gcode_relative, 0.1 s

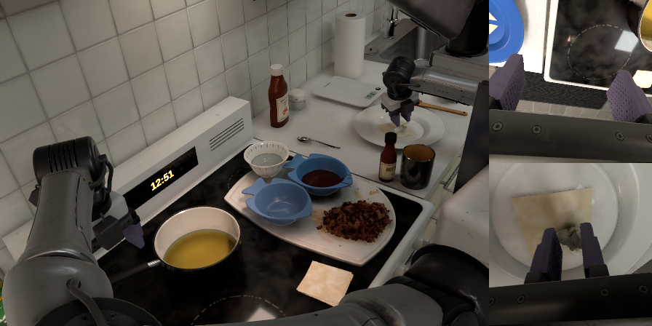R 550 -516 960, 5 -28 -96, -39 -89 24, 24. L 431 455 1187, 0 0 -100, 21 -98 0, 94. Base. Camera -90 550 1677, 66 -48 -58, -64 -77 -10

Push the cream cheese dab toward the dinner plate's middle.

T1 G91 G1 X0.0 Y0.0 Z0.0 A0.0 B0.0 C0.0 S18.0
